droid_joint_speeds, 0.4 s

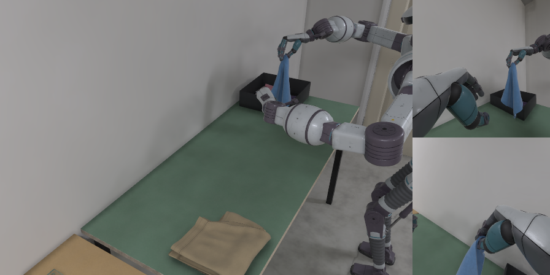R joints 105 45 -75 121 48 -54 73, 702 38 1244, 24 47 -85, 88 26 39, 0, tips 23 50 154, 32 65 155, 8 63 156. L joints 26 84 -14 108 158 -34 -49, 627 361 1133, 14 -73 -66, -79 32 -53, 45, tips 21 -26 153, 30 -90 154, 6 -91 154. Torso joints 501. Base. Camera 28 1832 1905, 47 -71 -52, -84 -54 -2

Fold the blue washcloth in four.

[0.17, -0.01, -0.11, -0.26, 0.89, 0.22, -0.97, 1.00, 0.000, 0.000, 0.000, 0.000, 0.000, 0.000, 0.000, 0.000, 0.000, -0.38, -0.07, 0.29, 0.06, 0.14, 0.14, 0.01, 0.63, 0.000, 0.000, 0.000, 0.000, 0.000, 0.000, 0.000, 0.000, 0.000, 0.002, 0.000, 0.000, 0.000]
